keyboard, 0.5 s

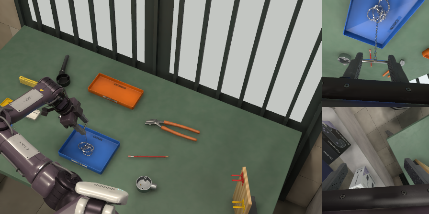R 385 1449 465, 0 100 0, -63 0 77, 110. L -259 1590 1094, 45 89 -3, 7 0 100, 48. Camera 1770, 2 80 60, 100 -3 0

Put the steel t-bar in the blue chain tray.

L> d33 f111 s2 i1 j14 x10
